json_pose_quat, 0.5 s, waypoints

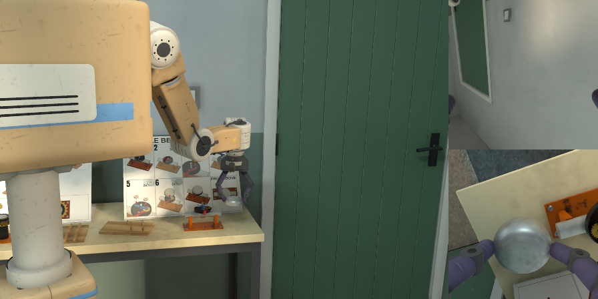R 205 -644 101, 0 -1 -100, 69 72 0, 50, tips 0 -35 146, 0 33 146. L 348 254 617, 32 -94 -7, 94 33 -4, 126, tips 0 75 146, 0 -74 147. Base. Camera -893 153 553, 81 -55 -21, -57 -82 1
{"right": {"position": [0.205, -0.644, 0.101], "rotation": [0.002, 0.375, 0.927, -0.003], "gripper": 0.050, "thumb": [0.000, -0.035, 0.146], "index": [0.000, 0.033, 0.146]}, "left": {"position": [0.348, 0.254, 0.617], "rotation": [0.547, 0.414, 0.603, -0.408], "gripper": 0.126, "thumb": [0.000, 0.075, 0.146], "index": [0.000, -0.074, 0.147]}, "base": [0.000, 0.000, 0.000]}

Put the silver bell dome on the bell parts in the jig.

{"right": {"position": [0.234, -0.598, 0.113], "rotation": [-0.001, -0.133, 0.991, 0.001], "gripper": 0.036, "thumb": [0.000, -0.022, 0.144], "index": [0.000, 0.016, 0.142]}, "left": {"rotation": [0.547, 0.414, 0.603, -0.407]}}
